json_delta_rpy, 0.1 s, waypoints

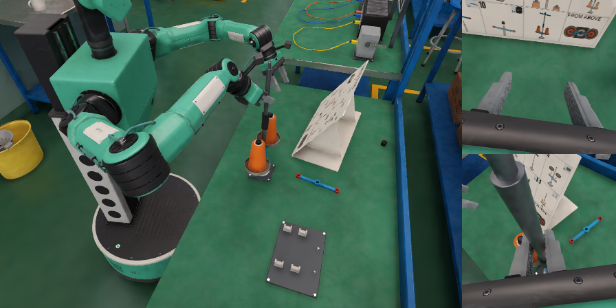R 587 -54 347, 62 46 -64, 60 -80 1, 15. L 642 248 210, 47 -21 -86, -43 -90 -2, 68. Base. Camera 580 -874 921, -10 70 -71, 99 12 -2

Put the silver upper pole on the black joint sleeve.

{"right": {"position": {"x": -0.7, "y": 0.1, "z": -7.1}, "rotation": {"roll": 0.3, "pitch": 0.1, "yaw": 0.0}, "grip": 0.00}, "left": {"position": {"x": 0.0, "y": -0.4, "z": 0.0}}, "base": {"forward": -0.1, "left": 0.4, "turn_left": 0.0}}
